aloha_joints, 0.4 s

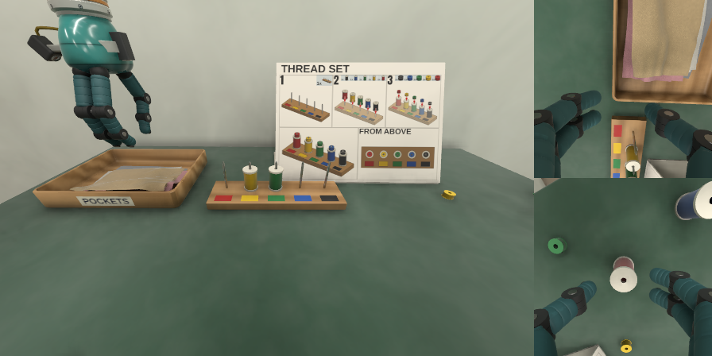R joints 58 76 -54 63 89 -81 -162, 489 -551 75, 1 0 -100, -94 33 -1, 54, tips 0 -36 146, 12 35 147, -12 35 147. L joints 98 68 -91 97 -78 76 49, 488 252 162, 1 -1 -100, 100 4 1, 44, tips 0 31 146, 12 -30 146, -12 -30 147. Torso joints 481. Base. Head 3 32. Camera 197 5 257, 85 5 -53, 5 -100 0
[1.718, 1.188, -1.585, 1.689, -1.367, 1.326, 0.862, 0.35, 0.000, 0.031, 0.146, 0.012, -0.030, 0.146, -0.012, -0.030, 0.147, 1.016, 1.322, -0.940, 1.093, 1.562, -1.412, -2.819, 0.43, 0.000, -0.036, 0.146, 0.012, 0.035, 0.147, -0.012, 0.035, 0.147, 0.481, 0.000, 0.000, 0.000, 0.054, 0.560]

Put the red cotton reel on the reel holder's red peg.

[1.718, 1.188, -1.585, 1.689, -1.367, 1.326, 0.862, 0.35, 0.000, 0.032, 0.146, 0.012, -0.031, 0.146, -0.012, -0.031, 0.147, 0.986, 1.287, -0.944, 1.061, 1.548, -1.371, -2.831, 0.37, 0.000, -0.031, 0.146, 0.012, 0.030, 0.147, -0.012, 0.032, 0.147, 0.480, 0.000, 0.000, 0.000, 0.054, 0.560]
